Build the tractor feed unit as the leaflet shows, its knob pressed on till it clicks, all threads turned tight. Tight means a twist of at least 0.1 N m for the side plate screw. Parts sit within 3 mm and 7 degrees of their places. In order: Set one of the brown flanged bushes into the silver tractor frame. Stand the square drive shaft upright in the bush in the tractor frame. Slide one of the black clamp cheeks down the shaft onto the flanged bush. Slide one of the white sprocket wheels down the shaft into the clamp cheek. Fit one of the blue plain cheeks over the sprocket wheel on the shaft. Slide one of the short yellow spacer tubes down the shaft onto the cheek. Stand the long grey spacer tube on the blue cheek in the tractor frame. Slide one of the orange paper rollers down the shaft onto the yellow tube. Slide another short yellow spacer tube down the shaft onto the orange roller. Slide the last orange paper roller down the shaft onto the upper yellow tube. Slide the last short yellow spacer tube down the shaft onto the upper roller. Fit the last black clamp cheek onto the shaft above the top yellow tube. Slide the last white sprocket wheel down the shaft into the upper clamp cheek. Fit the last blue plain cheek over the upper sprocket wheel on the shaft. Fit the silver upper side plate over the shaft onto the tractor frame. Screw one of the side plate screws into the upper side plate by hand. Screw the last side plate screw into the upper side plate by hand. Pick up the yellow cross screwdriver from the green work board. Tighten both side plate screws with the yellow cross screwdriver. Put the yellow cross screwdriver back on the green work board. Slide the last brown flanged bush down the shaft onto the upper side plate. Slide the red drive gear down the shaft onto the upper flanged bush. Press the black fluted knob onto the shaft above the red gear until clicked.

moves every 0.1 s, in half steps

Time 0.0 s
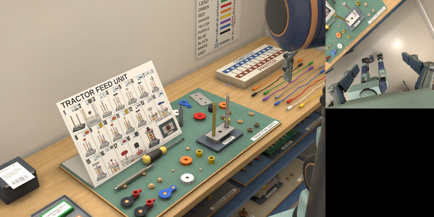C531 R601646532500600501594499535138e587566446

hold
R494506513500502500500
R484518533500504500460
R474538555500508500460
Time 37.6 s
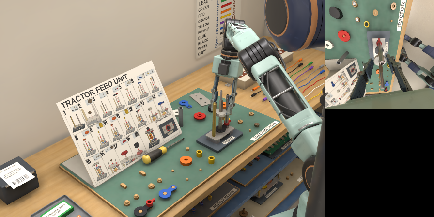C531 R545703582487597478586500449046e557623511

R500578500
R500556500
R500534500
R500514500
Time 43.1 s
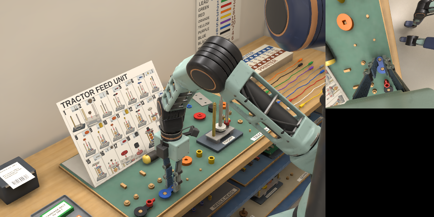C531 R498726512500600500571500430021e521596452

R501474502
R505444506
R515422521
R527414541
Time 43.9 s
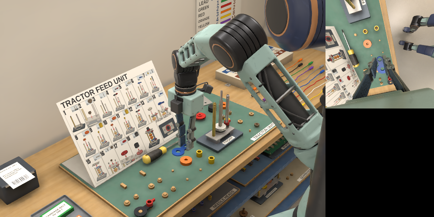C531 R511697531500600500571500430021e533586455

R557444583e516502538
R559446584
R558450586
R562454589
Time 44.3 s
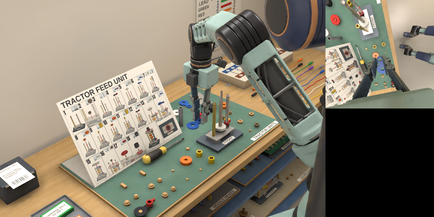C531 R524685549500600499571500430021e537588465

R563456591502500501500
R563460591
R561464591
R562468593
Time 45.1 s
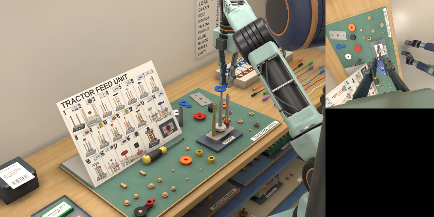C531 R550674585500600499571500430021e551603496

R511512520
hold
hold
hold
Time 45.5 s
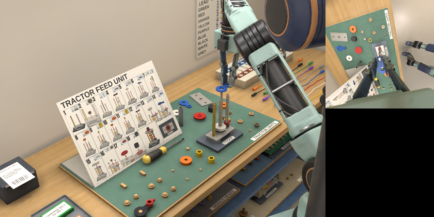C531 R550675586500600500571500430021e552605498

R502514501
R502528499
R501542498e486508498
R500544500e484512499
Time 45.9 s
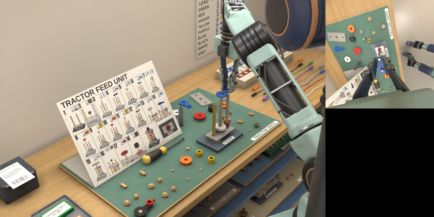C531 R551682586500600500571500430021e551606498

R500534500e491508502
R500516500e498504499
R500506500
R500506500
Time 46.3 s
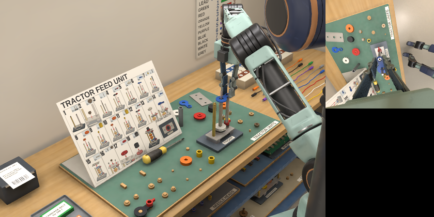C531 R551686586500600500571500430021e550607499

hold
hold
hold
R500526500
R500556500500502500500
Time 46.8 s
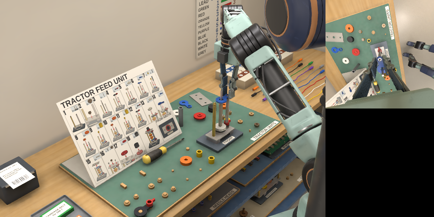C531 R551688586500600500571500430021e550608499

R499576502
R499582502
R500580500
R500574500
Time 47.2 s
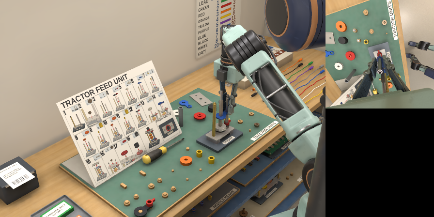C531 R551705587500600500570500429021e548613501

R500554500
R500534500
R500514500
hold
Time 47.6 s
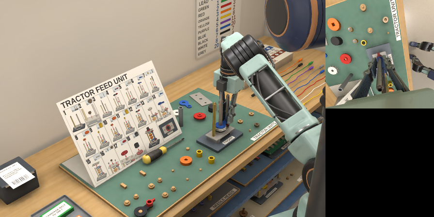C531 R551713587500600500571500429021e547616503

hold
R500502500500500500513
hold
hold
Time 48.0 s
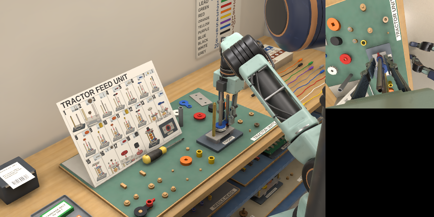C531 R551714587500600500571500429034e547617503

hold
hold
hold
R500470500
R499438502
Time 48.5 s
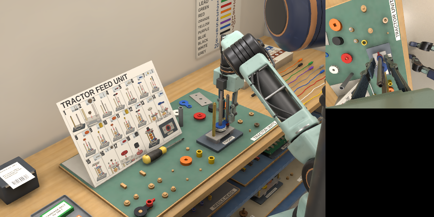C531 R551709587500600500570500429034e547616502

R500406500e504468485
R500392500e507468483
R498390499
R497408495
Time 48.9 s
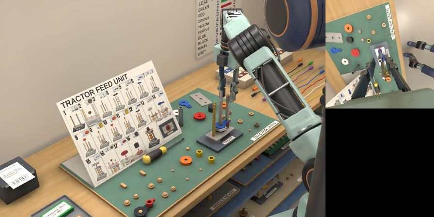C531 R550687586500600501570501429034e549608499

R481434478
R460458457
R440488435
R428514418
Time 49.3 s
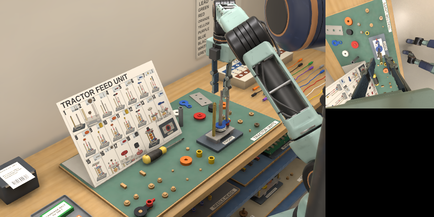C531 R541680576500600501570501429034e546600490

R424544417
R430564425e453488447
R443584438e457504462
R453598447e463516479
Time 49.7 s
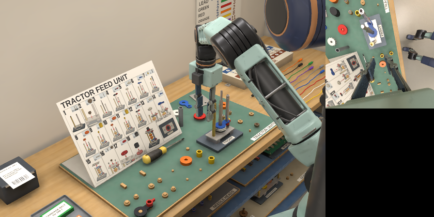C531 R527696560500600501570501429034e536596478

R468608461498498499500
R478608475
R489588488
R495564494
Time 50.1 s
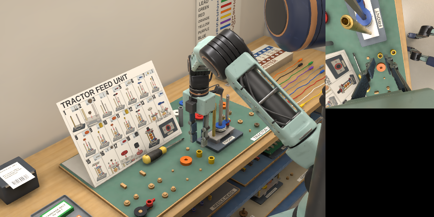C531 R522717556501600500571499430034e530603479

R501532498
R500510500
hold
hold
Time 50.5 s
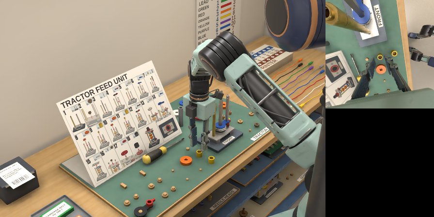C531 R522719555500600500571500430034e530605480

R502516501
R502532499
R502534501
R500522500
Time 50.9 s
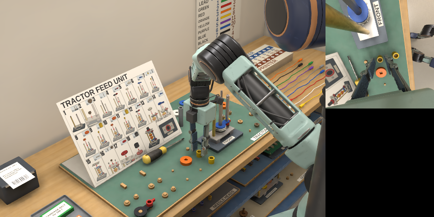C531 R523725556500600500571500430034e529607482

R500512500
hold
R500500500
R500498500500500500466
hold
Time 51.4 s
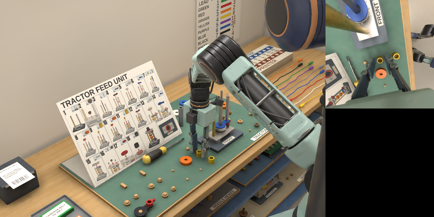C531 R523726555500600500571500430034e529608482

hold
hold
hold
hold
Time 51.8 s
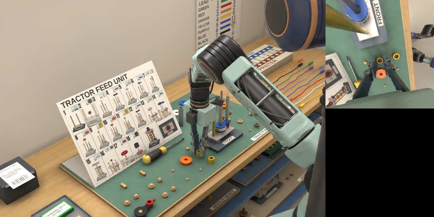C531 R523726555500600500571500430020e529608482

hold
hold
R500474500
R500446500
R507416506e512466479
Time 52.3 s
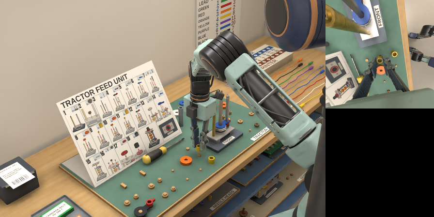C531 R523718556500600500571500430020e530605480

R513402514e518464482
R520392525e526466491
R528398531500500500500e529474500
R536400542e531482509
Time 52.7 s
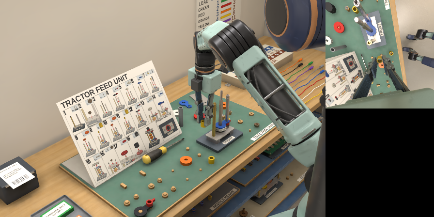C531 R528695561500600501571501430020e535597478

R540404547
R545410553
R546418555
R548430556
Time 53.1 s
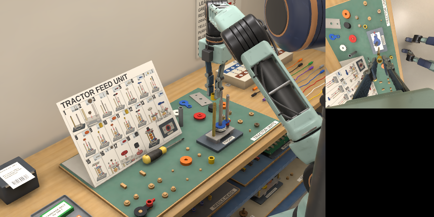C531 R538675573500600500571500430020e543596484

R546452551
R532484539
R519508522502500501500
R507512510
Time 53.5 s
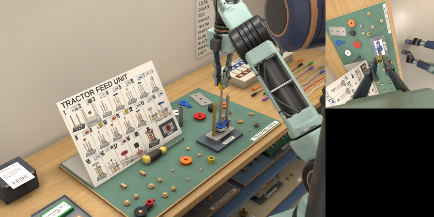C531 R544672580500600501571501430020e548600491

hold
hold
hold
R500518500
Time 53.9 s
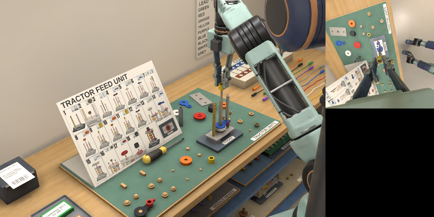C531 R544673580500600501571501430020e548600491

R502536501
R499548502
R500552500
R500550500
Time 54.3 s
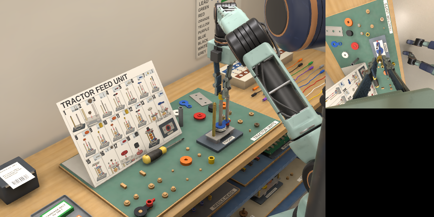C531 R544684580500600501571501430020e547602492

R500550500
R500566500
R500582500e482530513
R500588500
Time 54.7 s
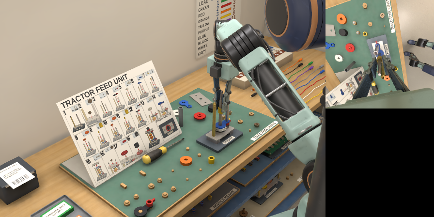C531 R544699580500600501571500430020e544606494

R499580502500500500500
R500556500
R500536500
R500514500
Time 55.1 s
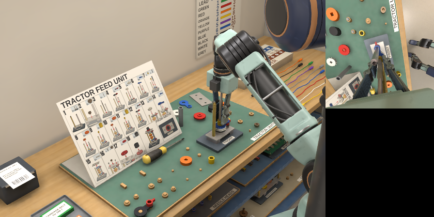C531 R544710580500600501571500430020e542611497

hold
hold
R500502500500500500513
hold
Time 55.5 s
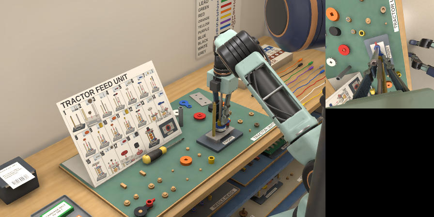C531 R544710580500600501571501430022e542611497

hold
hold
hold
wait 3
R500472500
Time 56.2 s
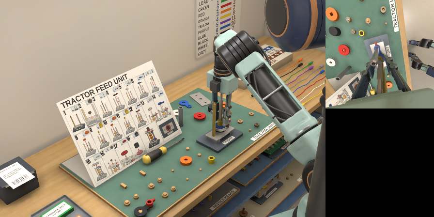C531 R544710580500600501571501430033e542611497

R500442500
R500412500
R500394500
R500390500
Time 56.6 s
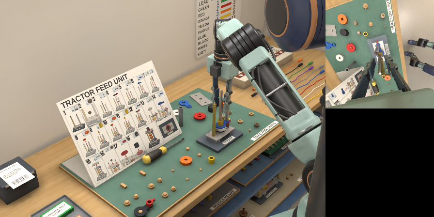C531 R544693580500600501571501430033e545605493

R502394501
R505420491498502499500e506480487
R507446475498506499500
R514464446500510500500
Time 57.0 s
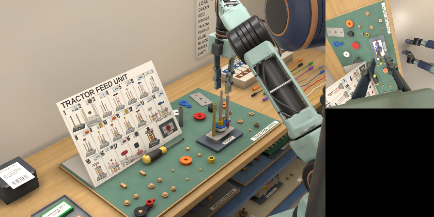C531 R545675578500600501570501428033e547598489

R522478423500514500500
R521496427498512499500
R515512450499506498500
R507512477499504498500
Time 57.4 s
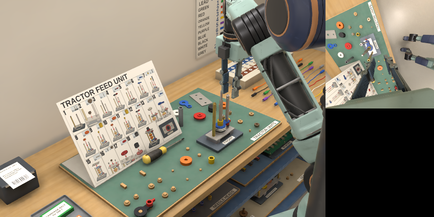C531 R549673563500600501564501423033e547587476

hold
R502500501
hold
hold
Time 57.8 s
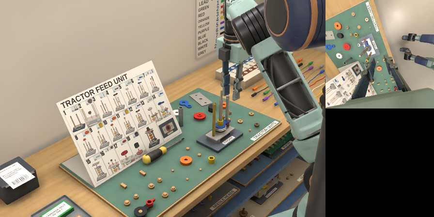C531 R550673563501600501563500422033e547587476

B503497504
B508492510
B514486517
B520481524
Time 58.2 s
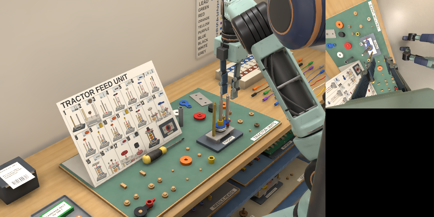C531 R548673565501600501565500424033e547587479

B525477530
B529473535
B532470539
B534468542
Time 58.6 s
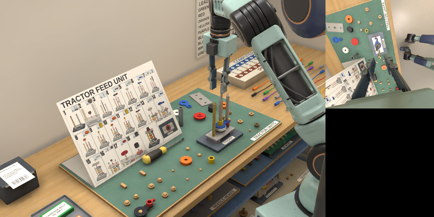C531 R539673576501600501573500431033e548587490

B536467543
B537466544
B537466544
B535468543
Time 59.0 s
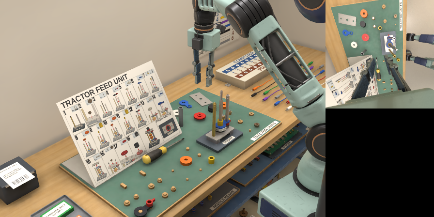C531 R527674589501600501581500442033e547587504

B533469541
B530472536
B526476531
B521481525
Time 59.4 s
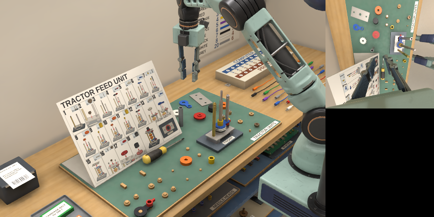C531 R515674598500600501587500451033e545587516

B515485519
B510490513
hold
hold
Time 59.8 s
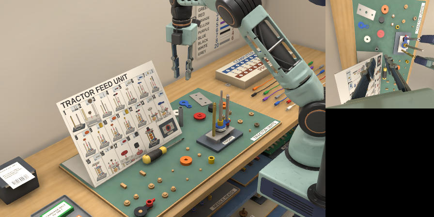C531 R510674601500600501589500455033e544587520

R500500497
hold
hold
hold
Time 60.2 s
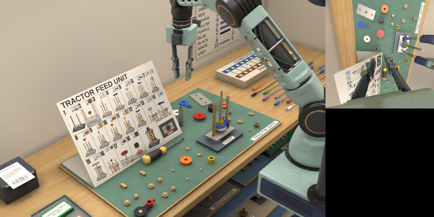C531 R510674600500600501589500455033e544587520

R496506507500504500500
R493518515500508500500
R492550519500518500500
R490582518500526500500
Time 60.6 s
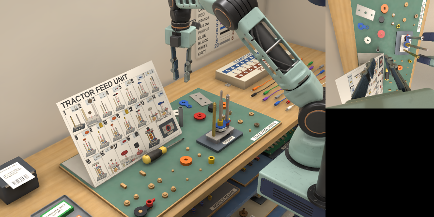C531 R509678603500600501586500449033e541590523

R493602515500530500500
R497604510500532500500
R499586504499526502500
R499560502502516501500
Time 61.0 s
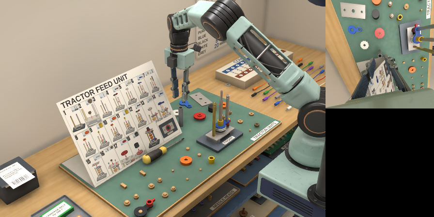C531 R508700605500600499573499431033e534599527

R500530500
hold
hold
hold
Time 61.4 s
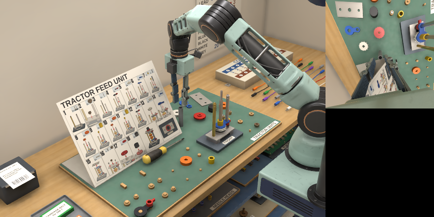C531 R508704605500600501571500429033e533601528

R501516498
R501532498499500502500e489516504
R503540500e486520507
R500540500e491518508
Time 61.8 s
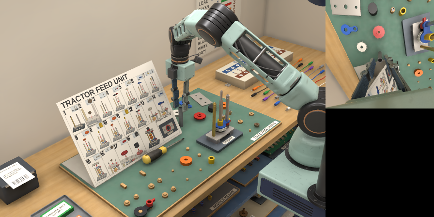C531 R508710605500600500571500429033e531603528

R500530500
R500520500
R500510500
hold
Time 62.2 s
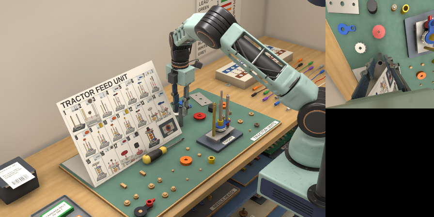C531 R508714605500600500571500429033e531605530

hold
R500498500500500500467
hold
hold
hold
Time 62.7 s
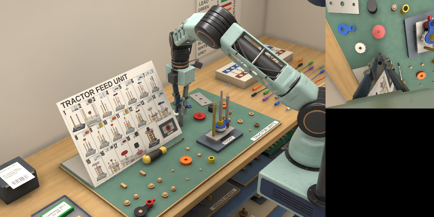C531 R508714605500600500571500429017e531605529

hold
hold
hold
hold
R500476500
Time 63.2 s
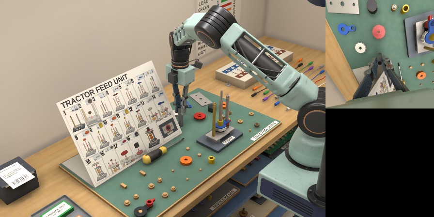C531 R508714605500600500571500429017e531605529

R501448498
R510420495
R521406491
R538404483
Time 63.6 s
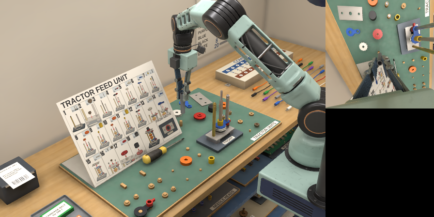C531 R511696604499600500571501429017e536597526

R555410476
R570418470e548442459
R578428467500500497500
R584438464
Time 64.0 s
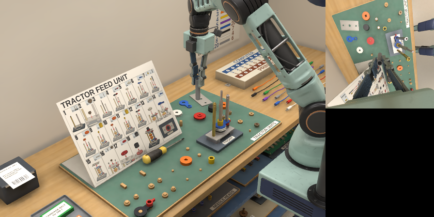C531 R527679597499600501571501429017e547584517

R588444462
R588452462
R587462463
R570478470
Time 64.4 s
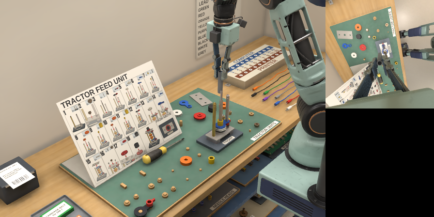C531 R546669589499600501571501429017e565572508

R548492481
R525500490
hold
hold
